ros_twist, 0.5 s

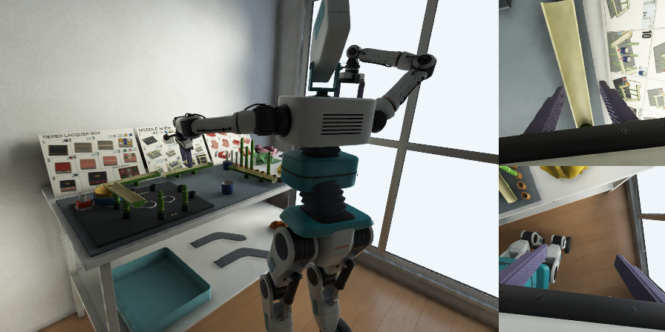R 300 -323 1225, 0 0 -100, 0 -100 0, 128. L 659 441 887, 37 -14 -92, 90 32 31, 66. Base. Camera -771 600 1285, 90 -34 -28, -34 -94 3

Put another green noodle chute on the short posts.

right_twist: {linear: {x: 0.000, y: 0.000, z: 0.000}, angular: {x: 0.00, y: 0.00, z: 0.00}}
right_gripper: {position: 0.128}
left_twist: {linear: {x: 0.000, y: -0.003, z: -0.076}, angular: {x: 0.00, y: 0.00, z: 0.00}}
left_gripper: {position: 0.066}
cmd_vel: {linear: {x: 0.000, y: 0.000}, angular: {z: 0.000}}
